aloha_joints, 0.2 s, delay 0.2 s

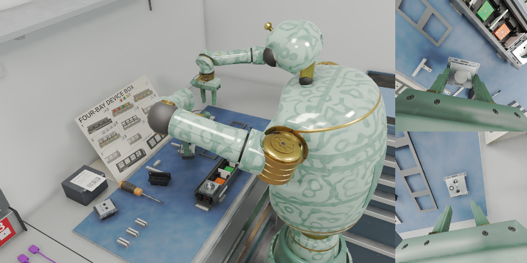R joints 96 41 -89 70 -127 106 -93, 601 -316 117, 0 -1 -100, 100 -2 0, 44. L joints 115 12 -116 89 129 -80 121, 501 34 117, 0 -1 -100, -46 89 -1, 54. Torso joints 280. Base. Camera -121 884 904, 46 -69 -56, -86 -51 -8
[2.003, 0.210, -2.029, 1.562, 2.246, -1.393, 2.117, 0.49, 1.667, 0.724, -1.551, 1.228, -2.211, 1.850, -1.631, 0.40, 0.280, 0.000, 0.000, 0.000]

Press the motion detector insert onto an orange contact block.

[2.074, 0.313, -2.008, 1.935, 2.158, -1.364, 2.110, 0.40, 1.667, 0.723, -1.551, 1.227, -2.211, 1.850, -1.632, 0.40, 0.280, 0.000, 0.000, 0.000]
